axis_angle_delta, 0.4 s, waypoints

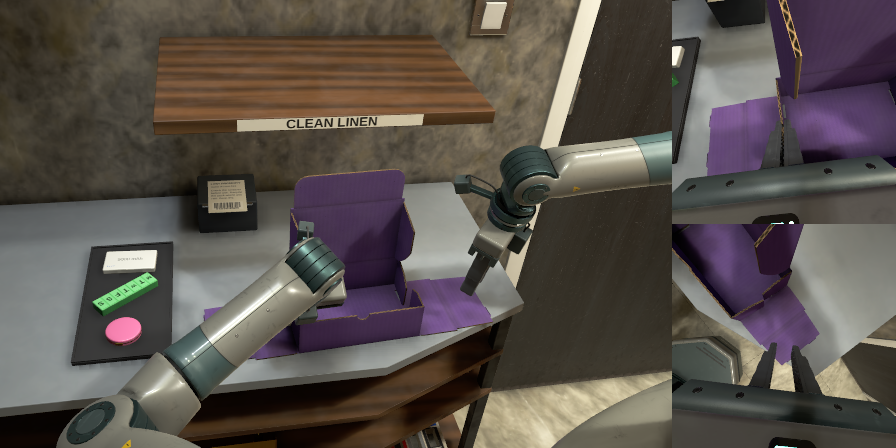R 595 -218 84, 22 1 -97, 53 -84 11, 27. L 689 88 19, 51 -10 -86, -18 -98 0, 2. Base. Camera -70 409 827, 72 -37 -59, -42 -90 6

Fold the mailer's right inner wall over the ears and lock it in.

right position: 0.2 -2.8 -1.1; rotation: 0.25 0.04 -0.97 18.0; gripper: 1.0
left position: -0.2 0.1 -1.9; rotation: 0.01 0.99 -0.10 0.5; gripper: 0.0
base: 0.0 0.0 0.0
